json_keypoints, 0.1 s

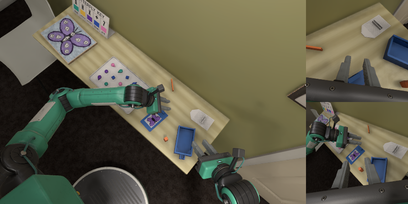R 569 -63 280, 23 78 -59, 84 -46 -29, 32. L 633 161 82, 56 -40 -72, -58 -81 0, 26. Base. Camera 374 -47 1006, 22 27 -94, 77 -64 0
{"right": {"points": [541.7, -156.0, 350.8, 547.2, -50.9, 287.8, 590.3, -74.9, 272.6]}, "left": {"points": [565.4, 209.0, 168.3, 619.8, 142.2, 81.6, 646.5, 179.7, 81.7]}, "base": [0.0, 0.0, 0.000]}

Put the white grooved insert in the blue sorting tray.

{"right": {"points": [541.2, -156.8, 351.0, 546.9, -51.6, 287.9, 590.0, -75.6, 272.9]}, "left": {"points": [565.1, 208.4, 168.7, 619.6, 141.6, 82.0, 646.2, 179.1, 82.1]}, "base": [6.1, -14.8, 0.091]}
